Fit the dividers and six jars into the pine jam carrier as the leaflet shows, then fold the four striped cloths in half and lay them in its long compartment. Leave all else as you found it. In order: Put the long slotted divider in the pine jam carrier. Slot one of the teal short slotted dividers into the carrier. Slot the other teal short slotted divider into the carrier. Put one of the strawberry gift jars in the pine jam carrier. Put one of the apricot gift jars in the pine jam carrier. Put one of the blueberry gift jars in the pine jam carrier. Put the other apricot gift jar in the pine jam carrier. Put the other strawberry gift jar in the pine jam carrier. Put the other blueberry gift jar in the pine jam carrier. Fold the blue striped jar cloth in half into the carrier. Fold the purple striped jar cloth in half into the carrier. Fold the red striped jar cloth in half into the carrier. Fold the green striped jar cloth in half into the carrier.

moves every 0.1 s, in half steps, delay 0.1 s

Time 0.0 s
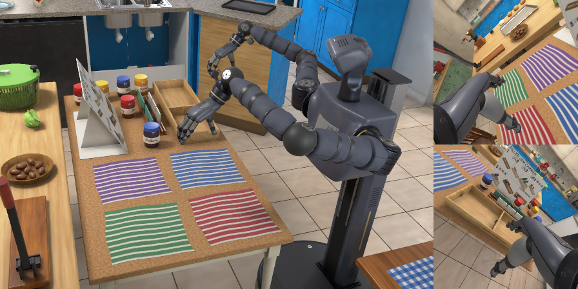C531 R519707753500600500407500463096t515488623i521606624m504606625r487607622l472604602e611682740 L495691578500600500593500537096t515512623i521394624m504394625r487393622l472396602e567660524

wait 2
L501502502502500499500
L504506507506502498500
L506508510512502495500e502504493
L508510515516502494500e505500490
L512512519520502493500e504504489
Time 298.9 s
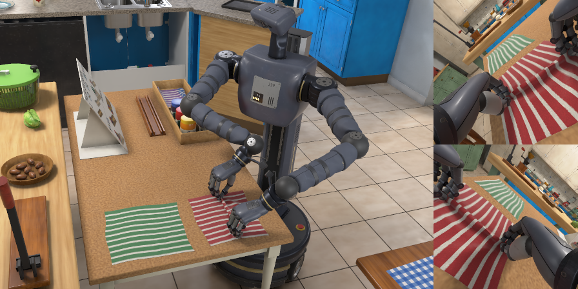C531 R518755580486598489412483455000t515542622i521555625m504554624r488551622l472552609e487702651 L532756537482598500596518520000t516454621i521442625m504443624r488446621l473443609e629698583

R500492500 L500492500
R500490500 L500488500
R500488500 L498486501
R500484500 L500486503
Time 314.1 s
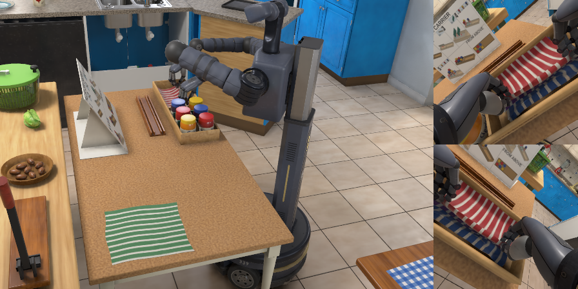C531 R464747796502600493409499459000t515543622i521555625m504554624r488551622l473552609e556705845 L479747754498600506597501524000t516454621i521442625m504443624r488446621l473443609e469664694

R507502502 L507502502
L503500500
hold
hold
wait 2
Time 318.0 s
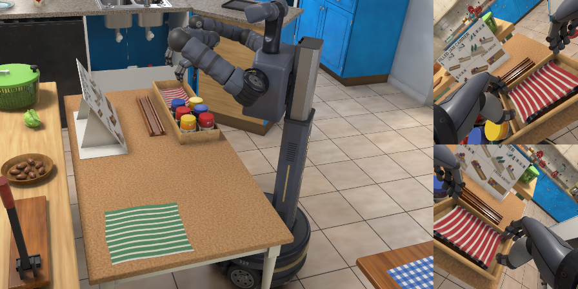C531 R462717795502600493409499459045t515517624i521577625m504577625r487578622l472579609e550693844 L477717753498600506597501524046t515484624i521423625m504422625r487422622l472420609e472648685

R500500500 B500500514
B500500520
B500500525
R499500498 B500500530
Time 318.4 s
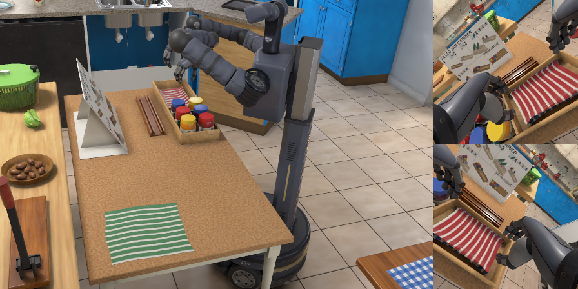C531 R459717791503600493410499456045t515517624i521577625m504577625r487578622l472579609e545693843 L475717749498600506596501527046t515484624i521423625m504422625r487422622l472420609e473648681

B500500535
L499500498 B500500540
R500500497 L500500497500498500500 B500500545
L500500497 B500500550
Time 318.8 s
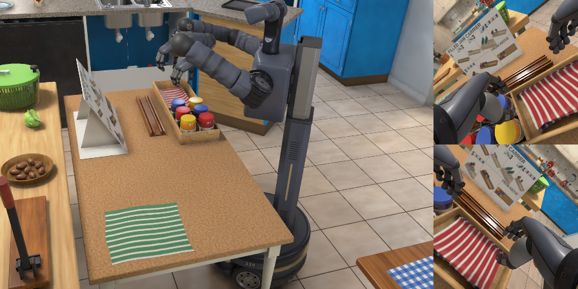C531 R451717779503600494415499447045t515517624i521577625m504577625r487578622l472579609e531694839 L472717739497600506593501537046t515484624i521423625m504422625r487422621l472420609e477648670

R500498497 B500500554
B500500558
B500500562
R499500498 B500500566
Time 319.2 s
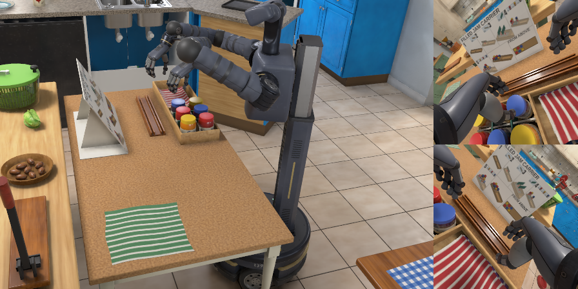C531 R442717757504600494425500434045t515517624i521577625m504577625r487578622l472579609e511693830 L468717721496600505585501552046t515484624i521423625m504422625r487422622l472420609e484648655

B500500570
B500500573
R502500499 B500500576
B500500578
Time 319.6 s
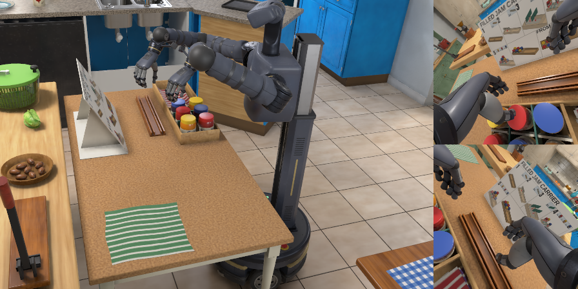C531 R435717728505600495440500420045t515517624i521577625m504577625r487578622l472579609e487693814 L468717699495600504573501569046t515484624i521423625m504422625r487422621l472420609e498648637

L502500499 B500500581
B500500583
B500500585
B500500586
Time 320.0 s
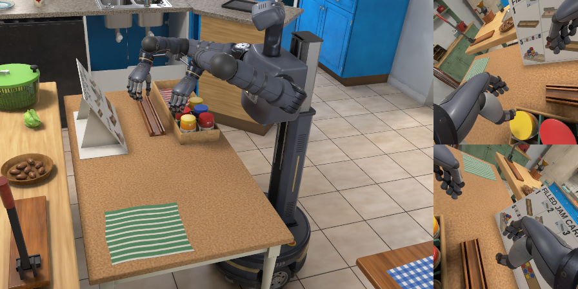C531 R434717694506600497461500408045t515517624i521577625m504577625r487578622l472579609e465694789 L474717673494600503554501584046t515484624i521423625m504422625r487422622l472420609e517648620

B500500586
B500500587
B500500587
B500500587
